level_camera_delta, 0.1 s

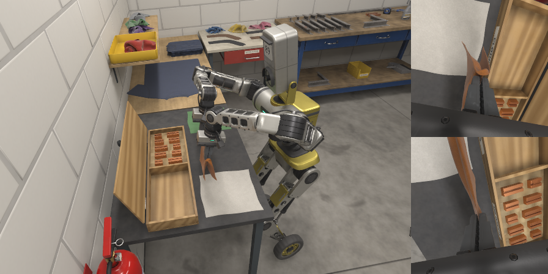R -57 764 1000, -20 98 -2, -97 -20 -14, 2. L -32 764 832, -20 98 -2, -97 -20 -13, 2. Base. Camera 1793, -3 62 78, 100 5 0

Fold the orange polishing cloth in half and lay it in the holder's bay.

R493498469499500504502 L492498468500500503502 B500500500
